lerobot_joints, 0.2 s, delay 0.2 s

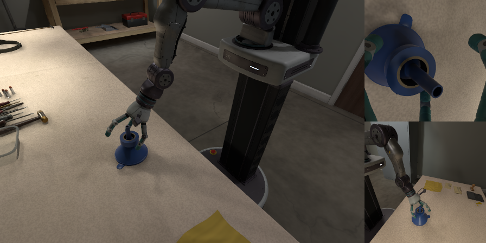R joints 7 71 97 -24 60, 556 -59 829, 57 -7 -82, 30 -91 29, 100, tips 0 -57 123, 50 29 124, -48 28 123. Torso joints 713. Camera 735 445 1304, -50 -60 -62, -79 61 4
{"j1.pos": 6.9, "j2.pos": 71.1, "j3.pos": 97.4, "j4.pos": -23.8, "j5.pos": 60.1, "grip.pos": 84, "thumb_x.pos": 0.0, "thumb_y.pos": -56.8, "thumb_z.pos": 123.4, "index_x.pos": 50.1, "index_y.pos": 28.9, "index_z.pos": 123.7, "middle_x.pos": -48.4, "middle_y.pos": 27.9, "middle_z.pos": 123.3, "t1.pos": 713.5}

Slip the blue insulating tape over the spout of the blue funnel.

{"j1.pos": 6.9, "j2.pos": 63.7, "j3.pos": 105.5, "j4.pos": -24.6, "j5.pos": 60.1, "grip.pos": 83, "thumb_x.pos": 0.0, "thumb_y.pos": -57.4, "thumb_z.pos": 123.4, "index_x.pos": 49.4, "index_y.pos": 28.6, "index_z.pos": 123.5, "middle_x.pos": -48.8, "middle_y.pos": 28.0, "middle_z.pos": 123.2, "t1.pos": 713.5}
